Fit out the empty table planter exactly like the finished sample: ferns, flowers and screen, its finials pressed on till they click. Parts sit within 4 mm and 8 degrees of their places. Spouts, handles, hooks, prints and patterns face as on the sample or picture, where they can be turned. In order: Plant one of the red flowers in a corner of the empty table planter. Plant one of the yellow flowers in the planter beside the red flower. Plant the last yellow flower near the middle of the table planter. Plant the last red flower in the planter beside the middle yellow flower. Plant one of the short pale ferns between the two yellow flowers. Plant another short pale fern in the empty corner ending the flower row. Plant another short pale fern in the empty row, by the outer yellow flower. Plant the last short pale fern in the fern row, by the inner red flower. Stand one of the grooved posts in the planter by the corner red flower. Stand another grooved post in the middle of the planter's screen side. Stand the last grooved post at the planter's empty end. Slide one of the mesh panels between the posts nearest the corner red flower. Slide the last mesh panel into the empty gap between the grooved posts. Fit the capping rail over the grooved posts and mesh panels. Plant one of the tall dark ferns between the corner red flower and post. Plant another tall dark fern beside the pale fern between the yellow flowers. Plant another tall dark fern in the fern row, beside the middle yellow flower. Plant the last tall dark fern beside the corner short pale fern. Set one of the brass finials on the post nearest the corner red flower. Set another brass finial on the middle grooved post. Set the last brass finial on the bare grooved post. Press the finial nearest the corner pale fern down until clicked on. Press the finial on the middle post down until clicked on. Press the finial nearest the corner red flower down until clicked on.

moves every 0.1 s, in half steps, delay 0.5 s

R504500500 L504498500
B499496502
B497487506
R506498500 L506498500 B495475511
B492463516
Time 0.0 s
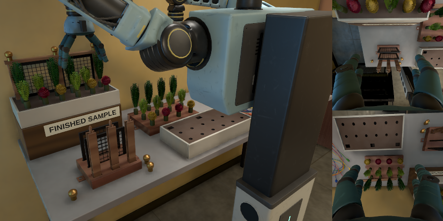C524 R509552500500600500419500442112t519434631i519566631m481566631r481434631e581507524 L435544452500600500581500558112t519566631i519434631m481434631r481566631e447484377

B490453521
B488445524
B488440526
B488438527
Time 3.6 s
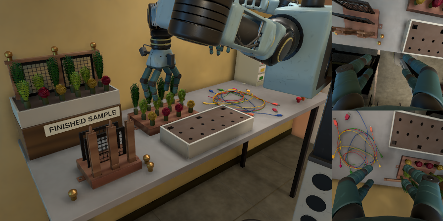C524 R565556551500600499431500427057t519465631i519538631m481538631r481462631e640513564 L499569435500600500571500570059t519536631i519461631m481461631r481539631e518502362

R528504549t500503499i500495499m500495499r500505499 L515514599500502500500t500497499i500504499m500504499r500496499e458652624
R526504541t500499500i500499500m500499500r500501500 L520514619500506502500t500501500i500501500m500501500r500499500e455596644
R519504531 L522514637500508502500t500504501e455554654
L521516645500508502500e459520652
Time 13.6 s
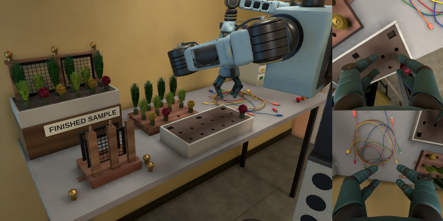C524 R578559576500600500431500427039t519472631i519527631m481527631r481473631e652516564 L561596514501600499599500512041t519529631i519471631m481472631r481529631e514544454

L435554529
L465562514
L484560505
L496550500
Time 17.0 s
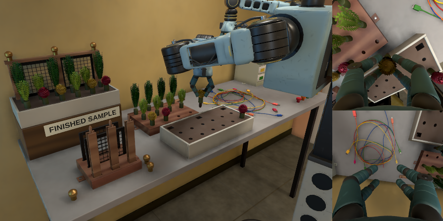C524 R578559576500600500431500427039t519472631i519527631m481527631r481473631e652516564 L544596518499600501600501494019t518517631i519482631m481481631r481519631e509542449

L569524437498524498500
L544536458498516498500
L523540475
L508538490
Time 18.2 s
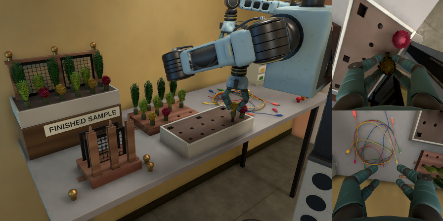C524 R578559576500600500431500427039t519472631i519527631m481527631r481473631e652516564 L571603494500600499592500461017t518516631i519483631m481482631r481518631e511548448

hold
L502508498
L502518498
L500524496
L500522496
L500514496
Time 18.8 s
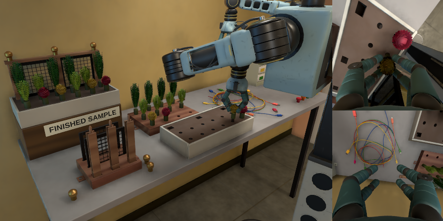C524 R578559576500600500431500427039t519472631i519527631m481527631r481473631e652516564 L571604494500600500592500461017t518516631i519483631m481482631r481517631e511548447

L500508498i499505499
L500502498
hold
hold
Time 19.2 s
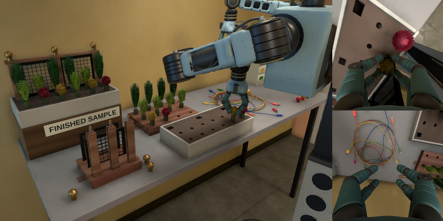C524 R578559576500600500431500427039t519472631i519527631m481527631r481473631e652516564 L571607494500600499592500461017t518516631i519483631m481482631r481517631e511549447

Lt500498499i500502499m500502499r500498499
Lt500501500i500500499m500501500r500501500
Lt500502500i500498500m500498500r500502500
Lt500504500i500496500m500495500r500504500
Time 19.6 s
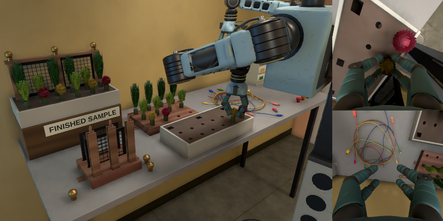C524 R578559576500600500431500427039t519472631i519527631m481527631r481473631e652516564 L571608494500600500592500461018t518516631i519482631m481482631r481517631e511550447

Lt500512500i500489500m500488500r500511500
hold
Lt500508500m500494500r500507500
Li500497500
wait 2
L500490498
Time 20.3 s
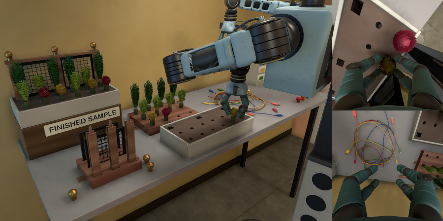C524 R578559576500600500431500427039t519472631i519527631m481527631r481473631e652516564 L571608494500600500592500461035t518526631i519475631m481474631r481525631e511550447

L500474498
L500456498
L498444498e494484504
L482440497500494500500
L452444498500484500500
L416458500500470500500
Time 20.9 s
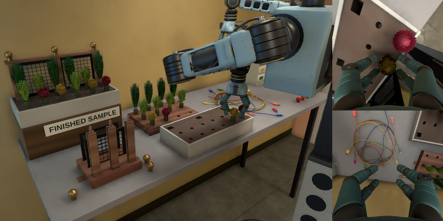C524 R578559576500600500431500427039t519472631i519527631m481527631r481473631e652516564 L571607494500600500592500461041t518529631i519472631m481472631r481528631e511549447

L386476501500460500500
L368490502500454500500
L358500503500452502500
L358504503500450502500
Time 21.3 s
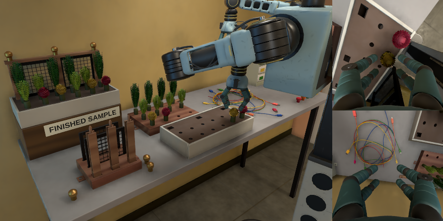C524 R578559576500600500431500427039t519472631i519527631m481527631r481473631e652516564 L570599494500600500593500462041t518529631i519472631m481472631r481528631e509546446

L356506503500450502500
L356508503500450502500
L356508503500450502500
L356508503500450502500
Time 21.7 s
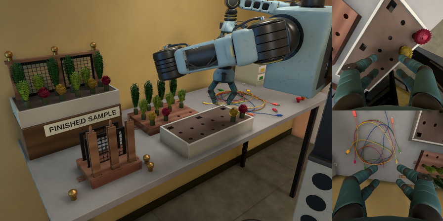C524 R578559576500600500431500427039t519472631i519527631m481527631r481473631e652516564 L552595495501600500599499484041t518529631i519472631m481472631r481528631e501543435

L356508503500450502500
L358508503502450502500
L360512503502450502500
L370524502500454502500
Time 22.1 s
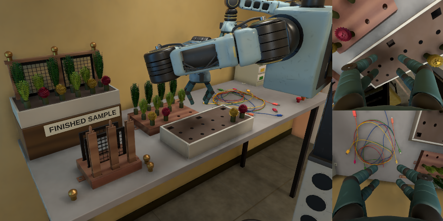C524 R578559576500600500431500427039t519472631i519527631m481527631r481473631e652516564 L528596496500600500599500512041t518529631i519472631m481472631r481528631e498541424

L390538501500462502500
L422552502500472502500
L458562500
L484560501
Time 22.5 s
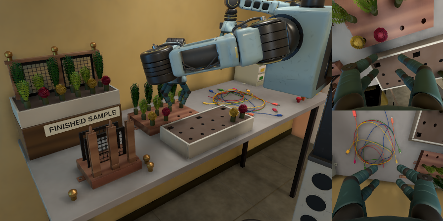C524 R578559576500600500431500427039t519472631i519527631m481527631r481473631e652516564 L504597497501600500592500540041t518529631i519472631m481472631r481528631e497540420

L498552498
L502540498
L504530498
L502518498
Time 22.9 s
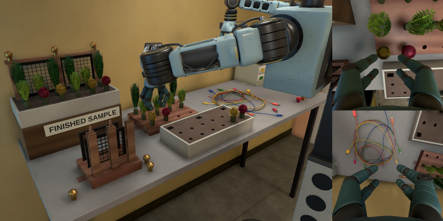C524 R577559576500600500431500427039t519472631i519527631m481527631r481473631e652516564 L486604497501600499581500558041t518529631i519472631m481472631r481528631e497542422

hold
hold
hold
L502500498
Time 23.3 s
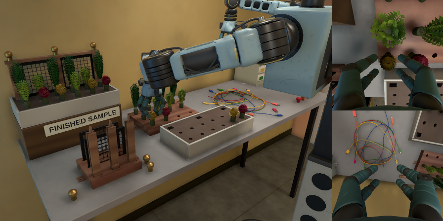C524 R578559576500600500431500427039t519472631i519527631m481527631r481473631e652516564 L485612497500600499580500560041t518529631i519472631m481472631r481528631e498545423

hold
hold
hold
L502498500t500495500i500505500m500504500r500495500
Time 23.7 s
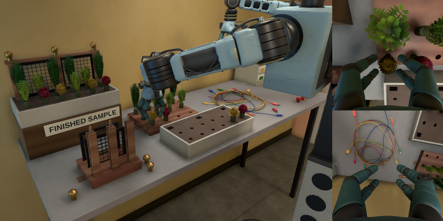C524 R578559576500600500431500427039t519472631i519527631m481527631r481473631e652516564 L485614497500600500580500560041t518529631i519472631m481472631r481528631e499545423

hold
Lt500495500i500505500m500504500
Lt500495500i500505500m500504500r500495500
Lt500495500i500505500m500504500r500496500
Lt500495500i500505500m500504500r500496500
Lt500495500i500505500m500504500r500496500
L502498498t500495500i500505500m500504500r500496500
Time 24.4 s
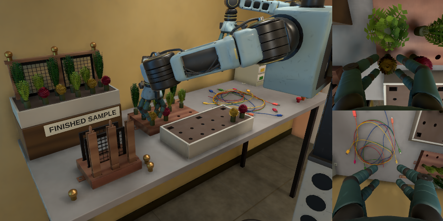C524 R578559576500600500431500427039t519472631i519527631m481527631r481473631e652516564 L486614497500600500580500560032t518524631i519476631m481475631r481524631e499545423

L502484498t500499500i500500499m500504500r500496500
L500470498t500498499i500503499m500502500r500498500
L500456498t500495498i500508497m500505498r500495498
L504448498t500496498i500507498m500504498r500496498
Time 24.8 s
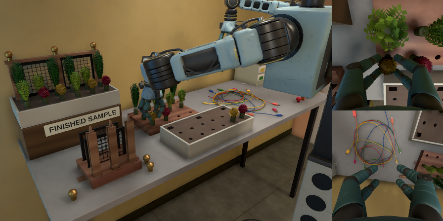C524 R578559576500600500431500427039t519472631i519527631m481527631r481473631e652516564 L486614497500600500580500560023t518519631i519480631m481479631r481520631e499545423

L516442493500504500500
L533438486500508500500t500497499
L563444477500516500500
L592454466500522500500
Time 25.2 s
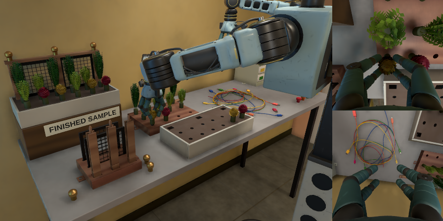C524 R578559576500600500431500427039t519472631i519527631m481527631r481473631e652516564 L485610498500600500580500560021t518518631i519481631m481480631r481519631e498544423

L614466459500526500500
L626474454500530498500m500504499r500496499
L630480452498530498500
L632482452498532498500
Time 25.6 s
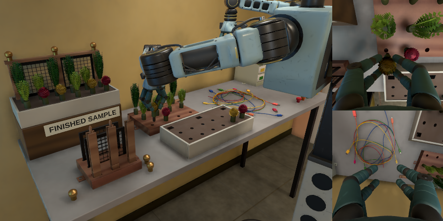C524 R578559576500600500431500427039t519472631i519527631m481527631r481473631e652516564 L490601496500600500583500556020t518517631i519481631m481480630r481518630e497540419

L630484452498532498500
L632486452498532498500
L630490452498530498500
L628496454500530498500
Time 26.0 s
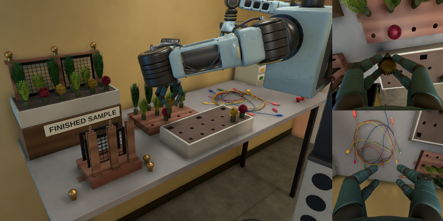C524 R578559576500600500431500427039t519472631i519527631m481527631r481473631e652516564 L509596489499600501591501543020t518517631i519481631m481481630r481518630e496540414

L612510459500526498500
L591524468500522498500
L559536477
L531540487
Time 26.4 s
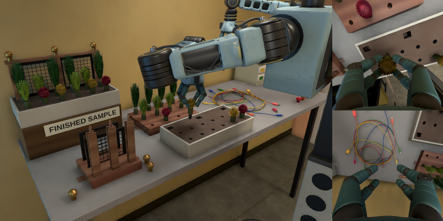C524 R578559576500600500431500427039t519472631i519527631m481527631r481473631e652516564 L530593482499600500597501526020t518517631i519481631m481481630r481518630e496541414

L512540493
L504536496500502498500
L500526498
L502520498
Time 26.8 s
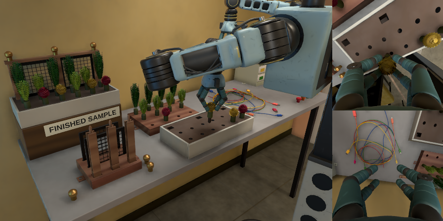C524 R578559576500600500431500427039t519472631i519527631m481527631r481473631e652516564 L546596476499600500599501513020t518517631i519481631m481481630r481518630e498544418

L500512498500500500500
hold
hold
hold
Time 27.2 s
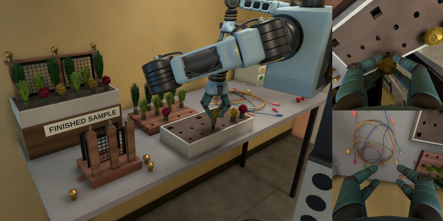C524 R578559576500600500431500427039t519472631i519527631m481527631r481473631e652516564 L547602476500600500599500512020t518517631i519481631m481481630r481518630e498547417

L502508498
L502518498
L502524498
L500522498
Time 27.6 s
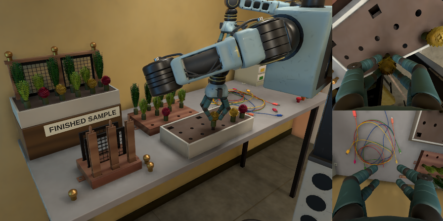C524 R578559576500600500431500427039t519472631i519527631m481527631r481473631e652516564 L547604476500600500599500512020t518517631i519481631m481481630r481518630e499548417

L502516496
hold
L500502498
hold
hold
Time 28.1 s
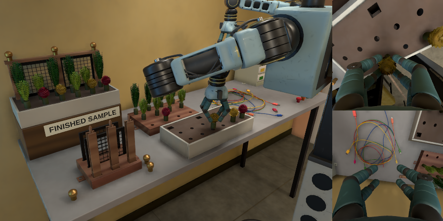C524 R578559576500600500431500427039t519472631i519527631m481527631r481473631e652516564 L547607476500600500599500512020t518517631i519481631m481481630r481518630e499549417

Lt500499500i500502500m500502500r500498500
Lt500499500i500499500m500499500r500499500
Lt500502500i500498500m500498500r500502500
Lt500504500i500496500m500496500r500504500
Lt500511500i500491500m500491500r500510500
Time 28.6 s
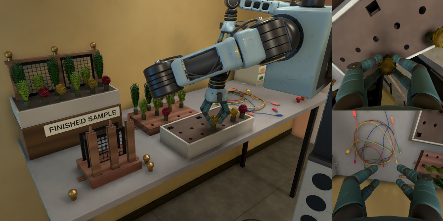C524 R578559576500600500431500427039t519472631i519527631m481527631r481473631e652516564 L547608476500600500599500512021t518518631i519481631m481480630r481518631e499549417

Lt500510500m500490500r500510500
Lt500507500m500495500r500507500
Lt500502500
L502490498i500499500
L502474498
L500458498
L500448498
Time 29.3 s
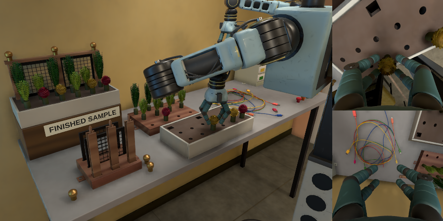C524 R578559576500600500431500427039t519472631i519527631m481527631r481473631e652516564 L547608476500600500599500512038t518528631i519473631m481472631r481527631e499549417

L488444507
L467446522
L440458541
L415474556
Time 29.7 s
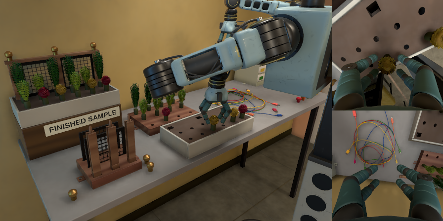C524 R578559576500600500431500427039t519472631i519527631m481527631r481473631e652516564 L547606476500600500599500512041t518528631i519471631m481471631r481528631e499548417

L397490569
L389502573
L385508575
L385510577
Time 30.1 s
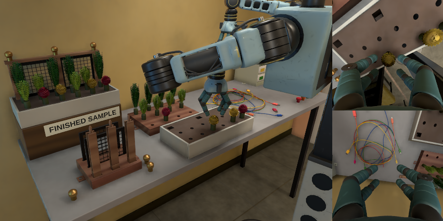C524 R578559576500600500431500427039t519472631i519527631m481527631r481473631e652516564 L544597478500600500599500512041t518528631i519471631m481471631r481529631e497544418

L385514577
L389520575502502502500
L401530567
L420544552
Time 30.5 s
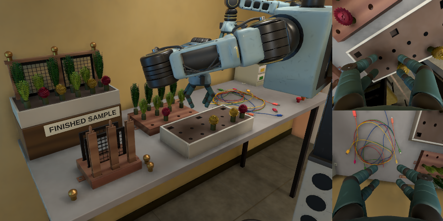C524 R578559576500600500431500427039t519472631i519527631m481527631r481473631e652516564 L528596489501600499599499512041t518528631i519471631m481471631r481529631e497541420

L445556533
L471562517
L488558505
L498550500
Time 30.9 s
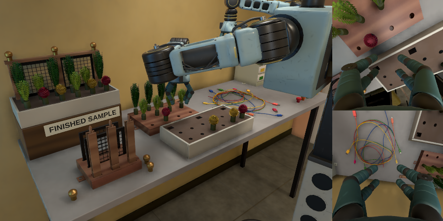C524 R578559576500600500431500427039t519472631i519527631m481527631r481473631e652516564 L509598503501600499599499512041t518528631i519471631m481471631r481529631e499541428

L500538498
L500526498
L502516498
hold
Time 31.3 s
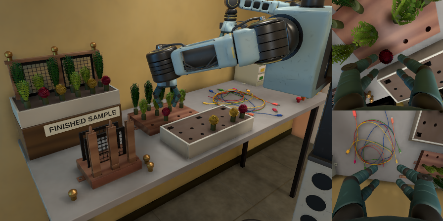C524 R578559576500600500431500427039t519472631i519527631m481527631r481473631e652516564 L500607509501600499599499511041t518528631i519471631m481471631r481529631e501544433

hold
hold
hold
Lt500495500i500505500m500504500r500496500
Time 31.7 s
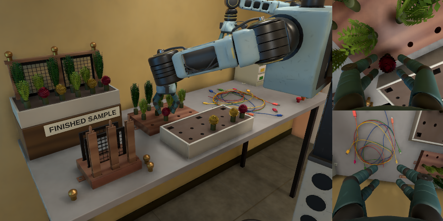C524 R578559576500600500431500427039t519472631i519527631m481527631r481473631e652516564 L500613509500600500599500511041t518528631i519471631m481471631r481529631e502546433

hold
Lt500495500i500505500r500496500
Lt500495500i500505500m500504500r500496500
Lt500495500i500505500m500504500r500496500
Lt500495500i500505500r500496500
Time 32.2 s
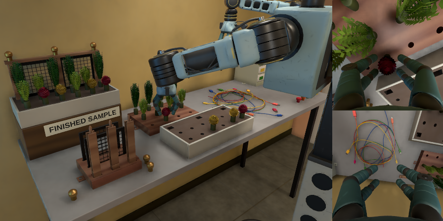C524 R578559576500600500431500427039t519472631i519527631m481527631r481473631e652516564 L500614509500600500599500511040t518528631i519472631m481472631r481528631e502546433

Lt500495500i500505500m500504500r500496500
L500498498t500495500i500505500m500504500r500496500
L500484498t501500500i500502500r500496500
L500470498t500501500i500500499m500499501r500496501
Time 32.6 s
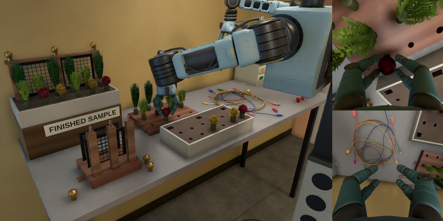C524 R578559576500600500431500427039t519472631i519527631m481527631r481473631e652516564 L500614509500600500599500511027t518521631i519478631m481477631r481523631e502546433

L500456496t500497499i500505498m500503499r500497499
L502448494t500495499i500506498m500505499r500496499
L511440485500504500500r500496498
L523438471500508500500
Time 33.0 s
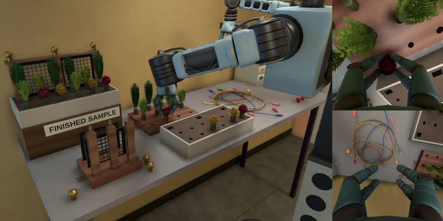C524 R578559576500600500431500427039t519472631i519527631m481527631r481473631e652516564 L500614509500600500599500511020t519517631i519481632m481479631r481520631e502546433

L546442448500518500500i500506499m500504499
L562450423500526500500
L578462404498534500500r500495499
L585472396498536500500i500506498
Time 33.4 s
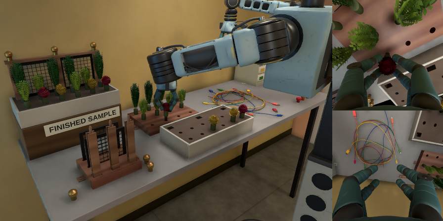C524 R578559576500600500431500427039t519472631i519527631m481527631r481473631e652516564 L501606508500600500599500511019t519517631i519482631m481480631r481519631e500543431

L589478394498536498500
L591482394498536498500m500504499
L589486394498538498500
L587492396498538498500
